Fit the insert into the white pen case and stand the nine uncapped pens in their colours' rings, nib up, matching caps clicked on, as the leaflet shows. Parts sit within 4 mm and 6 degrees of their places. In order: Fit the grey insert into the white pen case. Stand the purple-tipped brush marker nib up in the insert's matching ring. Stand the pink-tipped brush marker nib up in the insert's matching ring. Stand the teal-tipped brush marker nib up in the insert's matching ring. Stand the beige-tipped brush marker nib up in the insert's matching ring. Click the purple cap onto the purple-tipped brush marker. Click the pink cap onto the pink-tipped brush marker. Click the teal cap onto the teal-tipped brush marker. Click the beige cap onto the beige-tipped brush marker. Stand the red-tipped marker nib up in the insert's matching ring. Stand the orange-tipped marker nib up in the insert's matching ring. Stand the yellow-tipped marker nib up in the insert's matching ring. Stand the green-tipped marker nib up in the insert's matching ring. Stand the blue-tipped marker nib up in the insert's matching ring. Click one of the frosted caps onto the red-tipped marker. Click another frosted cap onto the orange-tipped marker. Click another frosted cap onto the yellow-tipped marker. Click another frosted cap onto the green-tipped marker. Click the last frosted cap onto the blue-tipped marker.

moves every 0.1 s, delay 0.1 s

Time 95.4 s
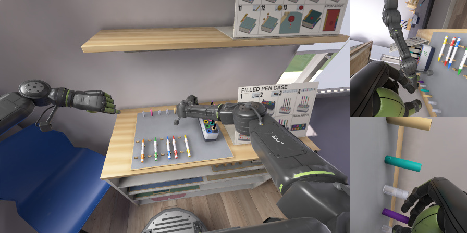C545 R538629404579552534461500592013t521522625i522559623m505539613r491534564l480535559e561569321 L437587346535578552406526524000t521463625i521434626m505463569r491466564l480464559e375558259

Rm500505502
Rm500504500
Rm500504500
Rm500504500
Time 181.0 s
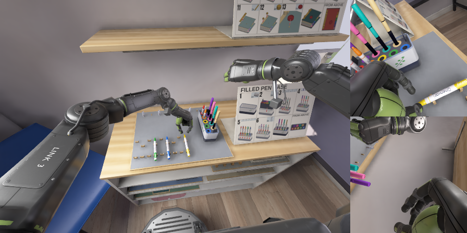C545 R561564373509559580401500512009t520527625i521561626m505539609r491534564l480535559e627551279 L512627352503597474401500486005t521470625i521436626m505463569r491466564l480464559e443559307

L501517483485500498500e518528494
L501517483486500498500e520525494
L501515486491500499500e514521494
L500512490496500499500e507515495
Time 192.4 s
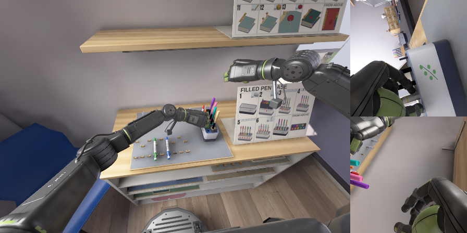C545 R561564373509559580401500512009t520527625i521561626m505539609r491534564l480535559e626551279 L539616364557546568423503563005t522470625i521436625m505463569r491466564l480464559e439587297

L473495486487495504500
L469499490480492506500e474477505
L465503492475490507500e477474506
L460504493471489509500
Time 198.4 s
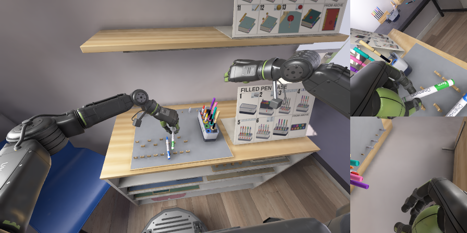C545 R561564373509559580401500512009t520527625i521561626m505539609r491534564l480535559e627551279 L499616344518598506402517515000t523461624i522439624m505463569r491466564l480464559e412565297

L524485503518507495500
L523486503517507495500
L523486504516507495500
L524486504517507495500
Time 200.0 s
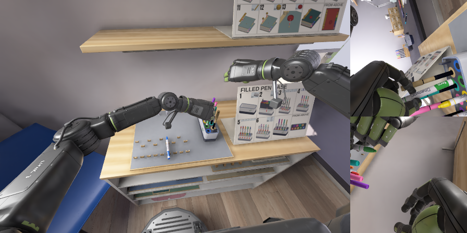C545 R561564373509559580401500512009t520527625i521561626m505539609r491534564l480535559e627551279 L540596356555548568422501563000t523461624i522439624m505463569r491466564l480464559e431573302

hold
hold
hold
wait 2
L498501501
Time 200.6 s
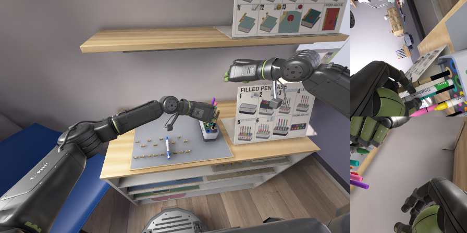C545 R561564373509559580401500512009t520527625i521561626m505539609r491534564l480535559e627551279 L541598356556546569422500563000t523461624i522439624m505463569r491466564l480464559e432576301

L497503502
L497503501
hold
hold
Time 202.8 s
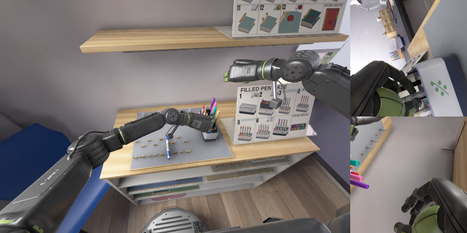C545 R561564373509559580401500512009t520527625i521561626m505539609r491534564l480535559e627551279 L541615357555546570422497563000t523461624i522439624m505463569r491466564l480464559e435585298

L499503499
hold
hold
hold
hold
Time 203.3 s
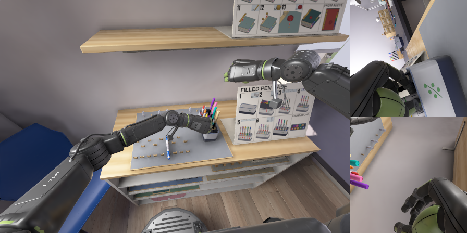C545 R561564373509559580401500512009t520527625i521561626m505539609r491534564l480535559e627551279 L541617357555546570422497563000t523461624i522439624m505463569r491466564l480464559e435587297

hold
L499498499
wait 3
Lt502506500i500497500
Lt504505500
Lt504505500i500497500
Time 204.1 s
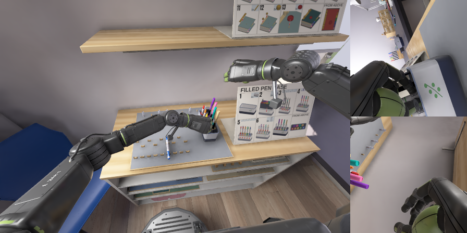C545 R561564373509559580401500512009t520527625i521561626m505539609r491534564l480535559e627551279 L541617357555546570422497563000t524462624i522438624m505463569r491466564l480464559e435586297

Lt503506500
Lt501506500
Lt500506501i500501500
L499499499t498502501
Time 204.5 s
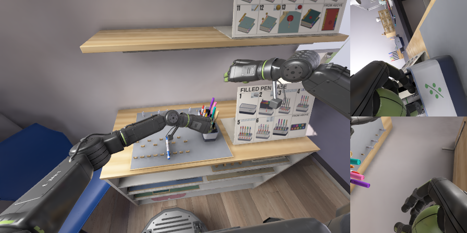C545 R561564373509559580401500512009t520527625i521561626m505539609r491534564l480535559e627551279 L541617357555546570422497563003t526467623i522435624m505463569r491466564l480464559e435586297

Lt497497501
Lt497496501
Lt498496501
Lt500499500
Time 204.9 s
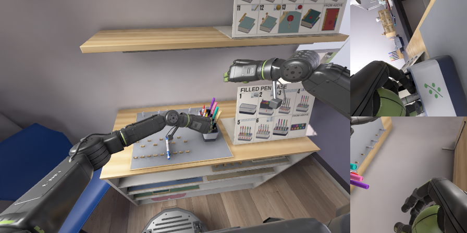C545 R561564373509559580401500512009t520527625i521561626m505539609r491534564l480535559e627551279 L541617357555546570422497563001t523466624i522437624m505463569r491466564l480464559e435586297

Lt500503500i499500501
Lt500504500
Lt499504500
hold
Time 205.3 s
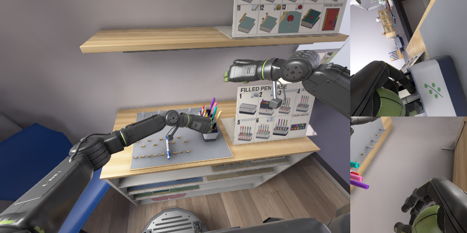C545 R561564373509559580401500512009t520527625i521561626m505539609r491534564l480535559e627551279 L541617357555546570422497563002t522467625i521436625m505463569r491466564l480464559e435586297

hold
hold
hold
hold
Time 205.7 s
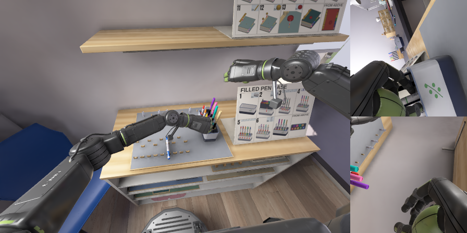C545 R561564373509559580401500512009t520527625i521561626m505539609r491534564l480535559e627551279 L541617357555546570422497563004t522469624i521436625m505463569r491466564l480464559e435586297

hold
L498498498
L493494492
L486490485499500500500e480490502
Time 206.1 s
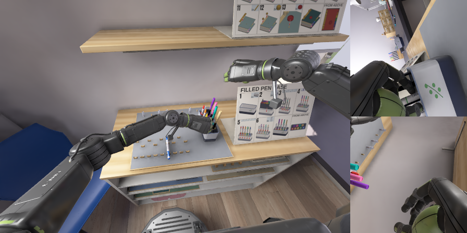C545 R561564373509559580401500512009t520527625i521561626m505539609r491534564l480535559e627551279 L541617356555546570422497563004t522469624i521436625m505463569r491466564l480464559e435586297

L481491485493497502500
L478495490487494504500
L476499495480492505500
L474503499475490506500
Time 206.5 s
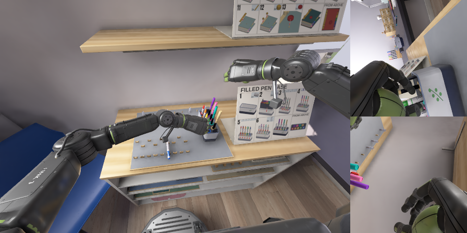C545 R561564373509559580401500512009t520527625i521561626m505539609r491534564l480535559e627551279 L534615351550554567420501560004t522469624i521436625m505463569r491466564l480464559e426580298

L470505501471488508500
L467506501468487509500
L466506502466486509500e498482505
L465507502466485510500
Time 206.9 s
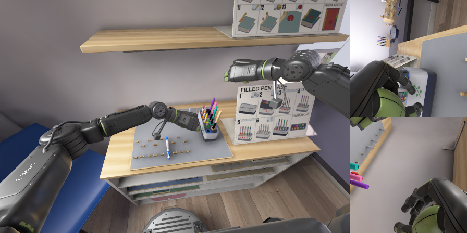C545 R561564373509559580401500512009t520527625i521561626m505539609r491534564l480535559e627551279 L521618351533583545410513542004t522469624i521436625m505463569r491466564l480464559e422573300

L465508503467485510500
L466508503467486509500
L466508503467486509500
L467509502469487509500
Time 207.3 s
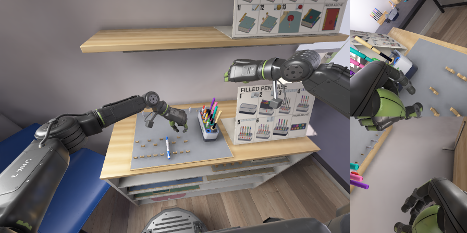C545 R561564373509559580401500512009t520527625i521561626m505539609r491534564l480535559e627551279 L505622350516599504402515514004t522469624i521436625m505463569r491466564l480464559e423568301

L472508502473489508500
L477507501478491506500
L480506501482493505500
L483505500486494505500
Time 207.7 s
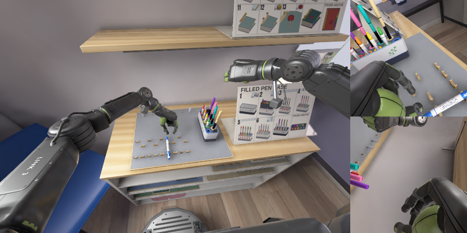C545 R561564373509559580401500512009t520527625i521561626m505539609r491534564l480535559e627551278 L493626350508594466400506492004t522469624i521436625m505463569r491466564l480464559e430569303

L490502499492496503500
hold
L499499499
hold
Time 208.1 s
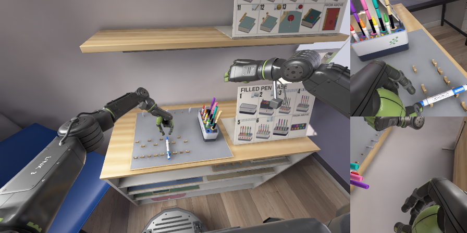C545 R561564373509559580401500512009t520527625i521561626m505539609r491534564l480535559e627551278 L488627350507588453401500485004t522469624i521436625m505463569r491466564l480464559e434570303

hold
L500505490e491500499
L502511481
L501514477
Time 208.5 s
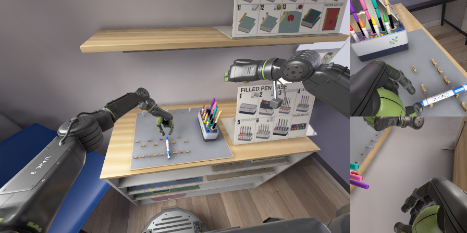C545 R561564373509559580401500512009t520527625i521561626m505539609r491534564l480535559e627551278 L489628348507588454401500486004t522469624i521436625m505463569r491466564l480464559e433570303

L501514478
L501513484
L501511491
L500506496
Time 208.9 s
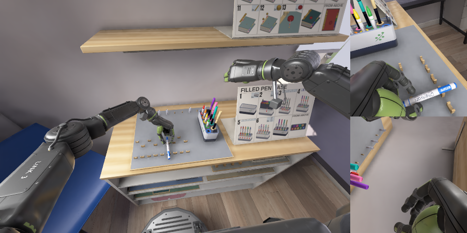C545 R561564373509559580401500512009t520527625i521561626m505539609r491534564l480535559e627551279 L490635340507589454401500486004t522469624i521436625m505463569r491466564l480464559e425573300

hold
L499499499
L499499498500501500500
hold
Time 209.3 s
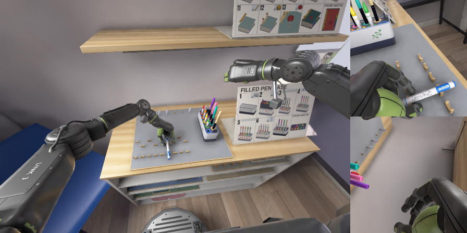C545 R561564373509559580401500512009t520527625i521561626m505539609r491534564l480535559e627551278 L490637339507588454401500486004t522469624i521436625m505463569r491466564l480464559e425575300

hold
Lt499495501i500503500
Lt500491498i500506498
Lt501489498i500506498
Lt501487496i500506498
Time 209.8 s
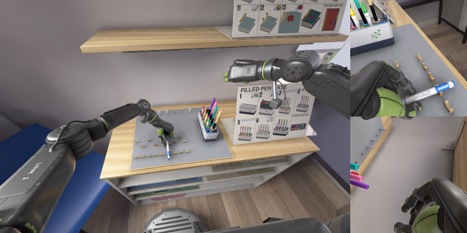C545 R561564373509559580401500512009t520527625i521561626m505539609r491534564l480535559e627551278 L490637339506588454401500486000t521465625i521439625m505463569r491466564l480464559e425575300

Lt501487496i500506498
Lt502487495
hold
hold
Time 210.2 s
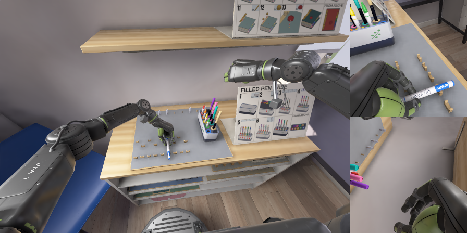C545 R561564373509559580401500512009t520527625i521561626m505539609r491534564l480535559e627551278 L490637339506588454401500486000t522461624i522439625m505463569r491466564l480464559e425575300

Li500508497
Lt501489496
hold
hold
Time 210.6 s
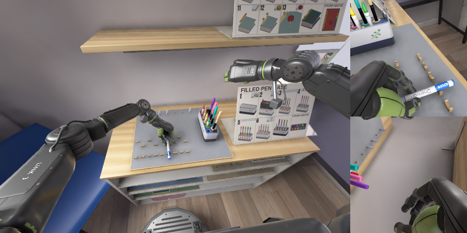C545 R561564373509559580401500512009t520527625i521561626m505539609r491534564l480535559e627551278 L490637339506588454401500486000t523460623i523438625m505463569r491466564l480464559e425575300

L500487499
L500475499502501499500
L505473499508503498500
L513478499514505496500e490487501
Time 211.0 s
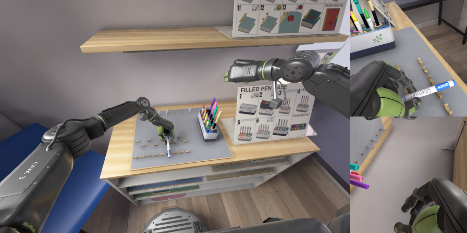C545 R561564373509559580401500512009t520527625i521561626m505539609r491534564l480535559e627551278 L490632340507589455401501487000t523459623i523438625m505463569r491466564l480464559e423572300

L517481499516507495500
L518484499516507495500
L519485500517507495500
L518485500517507495500
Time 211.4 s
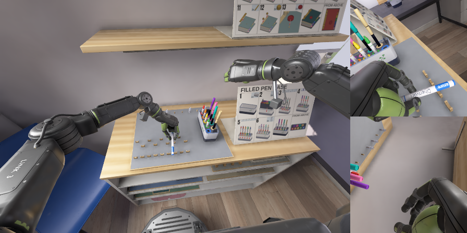C545 R561564373509559580401500512009t520527625i521561626m505539609r491534564l480535559e627551278 L497624341509596474400508497000t523459623i523438625m505463569r491466564l480464559e420568300

L518484500517507494500
L518484500517507494500
L518485499516507495500e500494501
L518485499516507495500
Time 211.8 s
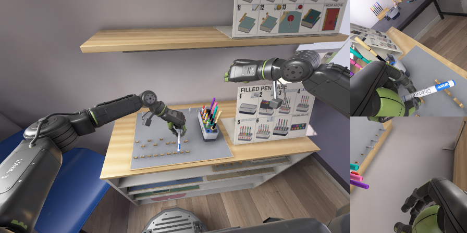C545 R561564373509559580401500512009t520527625i521561626m505539609r491534564l480535559e627551279 L505618342515599498402515510000t523459623i523438625m505463569r491466564l480464559e419566300

L518485500517507495500
L518486500517506495500
L518486500517506495500
L518486500516507494500
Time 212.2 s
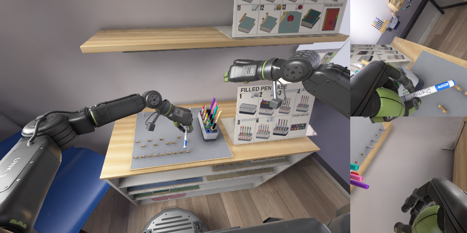C545 R561564373509559580401500512009t520527625i521561626m505539609r491534564l480535559e627551279 L514612344522595521404517524000t523459623i523438625m505463569r491466564l480464559e419565301

L518486500516507494500
L518486500517507495500
L517486500517507495500e505499502
L517487500517507495500e505499502
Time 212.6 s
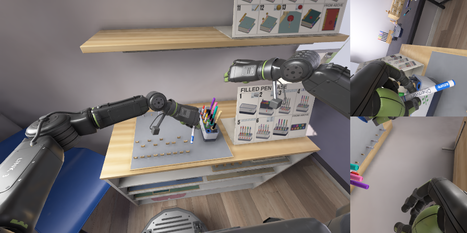C545 R561564373509559580401500512009t520527625i521561626m505539609r491534564l480535559e627551279 L522606345532586540409516538000t523459623i523438625m505463569r491466564l480464559e420565301

L517487500517507495500
L518487500516507495500
L517487501516507495500
L517487501517507495500
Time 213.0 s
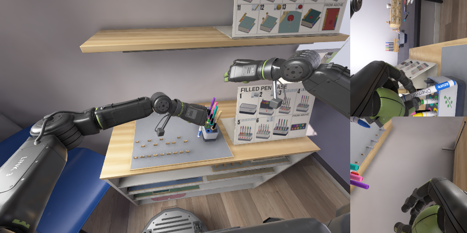C545 R561564373509559580401500512009t520527625i521561626m505539609r491534564l480535559e627551279 L530600347542571556414511551000t523459623i523438625m505463569r491466564l480464559e423565302

L518487501517506495500
L517490501516506495500
L513501501513505496500
L508511500509504497500
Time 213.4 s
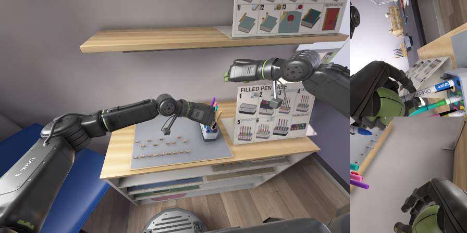C545 R561564373509559580401500512009t520527625i521561626m505539609r491534564l480535559e627551279 L539595348552553567420503560000t523459623i523438625m505463569r491466564l480464559e426569302

L504510499505502499500
hold
hold
hold
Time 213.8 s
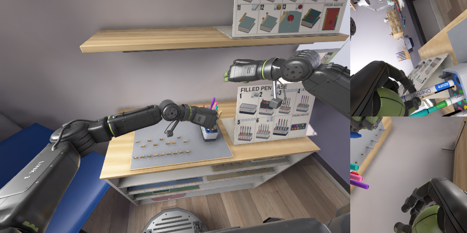C545 R561564373509559580401500512009t520527625i521561626m505539609r491534564l480535559e627551279 L541598349556546569423499563000t523459623i523438625m505463569r491466564l480464559e428573301

L499500499
L499502499
L500504499
L500505499
L499505498
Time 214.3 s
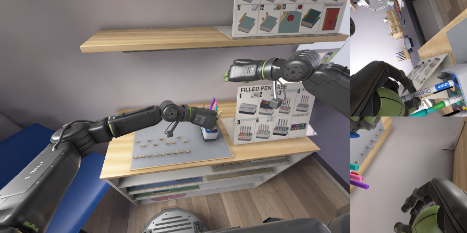C545 R561564373509559580401500512009t520527625i521561626m505539609r491534564l480535559e627551279 L542599349556546569422499563000t523459623i523438625m505463569r491466564l480464559e429574301

L499504498
L499504499
L499503499
hold
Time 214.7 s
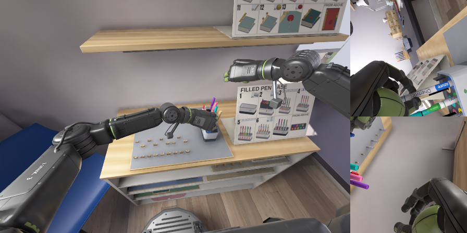C545 R561564373509559580401500512009t520527625i521561626m505539609r491534564l480535559e627551279 L542602349556546569423499563000t523459623i523438625m505463569r491466564l480464559e429576301

hold
L499500499500501499500
L498508500499501498500e502508497
L497517501498500498500
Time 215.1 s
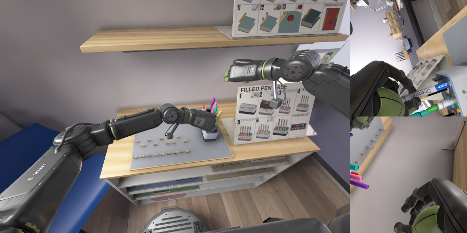C545 R561564373509559580401500512009t520527625i521561626m505539609r491534564l480535559e627551279 L542602349556546569423499564000t523459623i523438625m505463569r491466564l480464559e429577300

L498523501498499498500
L499525499
L499522499
L499519499
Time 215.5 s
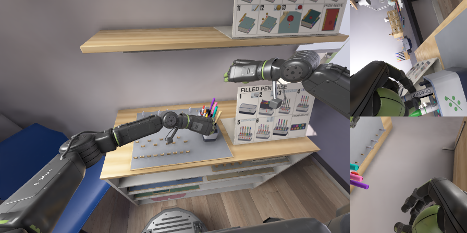C545 R561564373509559580401500512009t520527625i521561626m505539609r491534564l480535559e627551279 L541612349557546568423503563000t523459623i523438625m505463569r491466564l480464559e430584297

L499511499
hold
hold
hold
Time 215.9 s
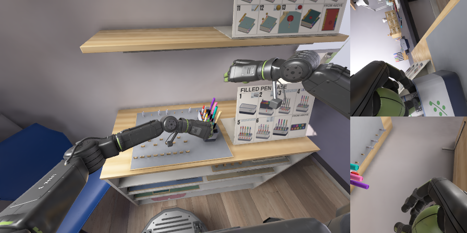C545 R561564373509559580401500512009t520527625i521561626m505539609r491534564l480535559e627551279 L541617349557546568423503563000t523459623i523438625m505463569r491466564l480464559e431588295

Lt503506500i500498500
Lt505505500i500497500
Lt505505499
Lt504507500
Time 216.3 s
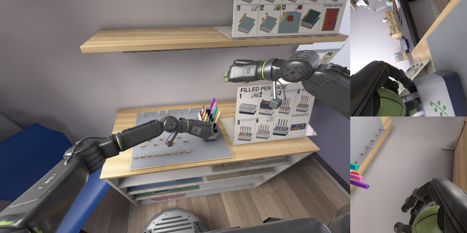C545 R561564373509559580401500512009t520527625i521561626m505539609r491534564l480535559e627551279 L541617349557546568423503563000t525462623i523436625m505463569r491466564l480464559e431588295

Lt503507501i500501500
Lt501505502
Lt499500501i500501500
Lt498497501
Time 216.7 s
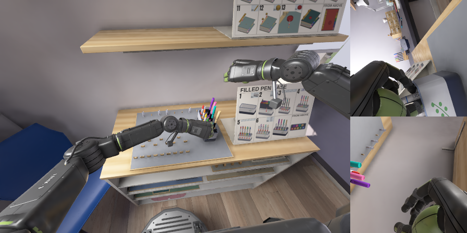C545 R561564373509559580401500512009t520527625i521561626m505539609r491534564l480535559e627551279 L541617349557546568423503563001t526465623i523436625m505463569r491466564l480464559e431588296

Lt497496501
Lt497497501
Lt498499501
Lt501501500
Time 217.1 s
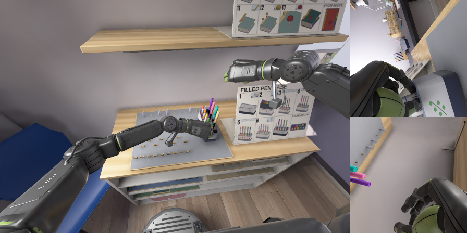C545 R561564373509559580401500512009t520527625i521561626m505539609r491534564l480535559e627551279 L541617349557546568423503563000t522461624i523436625m505463569r491466564l480464559e431588295

Lt503503499
Lt504503499
Lt503503498
Lt503503498
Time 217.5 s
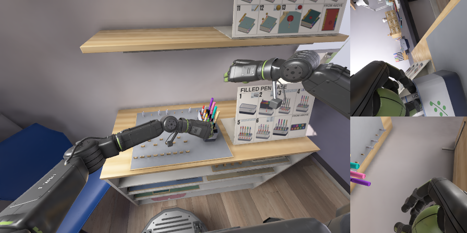C545 R561564373509559580401500512009t520527625i521561626m505539609r491534564l480535559e627551279 L541617349557546568423503563000t524463623i523436625m505463569r491466564l480464559e431588295

Lt503502499
Lt502501501
Lt502497501
Lt501498502
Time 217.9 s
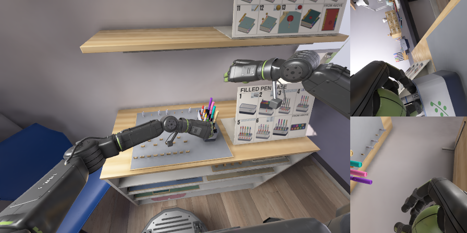C545 R561564373509559580401500512009t520527625i521561626m505539609r491534564l480535559e627551279 L541617349557546568423503563000t525465622i523436625m505463569r491466564l480464559e431588295

Lt500498501
Lt499498501
Lt500499501
Lt501500500
